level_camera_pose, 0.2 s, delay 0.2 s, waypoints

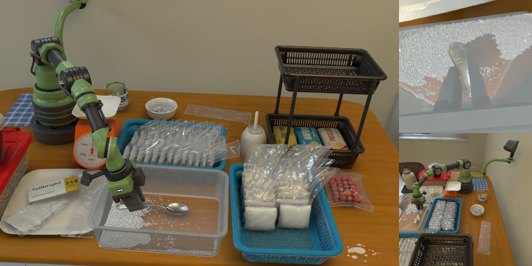R -137 731 791, 33 94 1, 0 -1 100, 16. Camera 762, 2 55 84, 100 -3 0
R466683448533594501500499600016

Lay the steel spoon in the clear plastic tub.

R466683448533594501500499600032
